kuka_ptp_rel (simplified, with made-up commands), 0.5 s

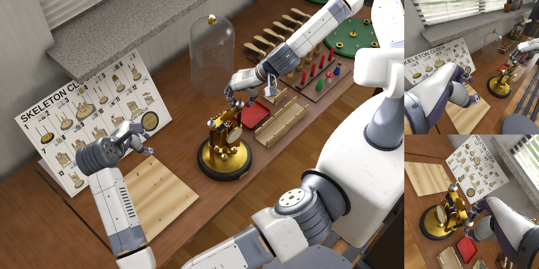R joints 116 35 -120 124 62 -48 70, 479 -47 261, 1 -1 -100, 84 54 0, 29, tips 15 25 124, 24 69 126, 6 68 125, -10 41 62, -21 39 58. L joints 48 68 -27 100 110 -76 11, 504 294 364, -24 -52 -82, -91 42 0, 21, tips 16 -22 124, 15 -72 126, 6 -43 74, -10 -40 66, -22 -39 59. Torso joints 721. Base. Camera -87 645 1322, 43 -40 -81, -70 -71 -2

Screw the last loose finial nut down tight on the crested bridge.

R: PTP_REL {A1 -5.97, A2 4.17, A3 5.09, A4 -9.90, A5 37.79, A6 7.01, A7 -67.66}
R: GRIP(20.6)
R: SET_thumb({thumb_x 0.6, thumb_y 4.2, thumb_z 1.0})
R: SET_index({index_x 0.0, index_y -6.1, index_z 0.0})
R: SET_middle({middle_x 0.5, middle_y -4.9, middle_z 0.0})
R: SET_ring({ring_x 0.0, ring_y 0.1, ring_z 2.5})
R: SET_little({little_x -0.5, little_y 0.3, little_z 0.9})
L: PTP_REL {A1 0.42, A2 -0.22, A3 -0.13, A4 0.09, A5 -0.24, A6 -0.21, A7 0.41}
SET_torso({t1 -1.2})
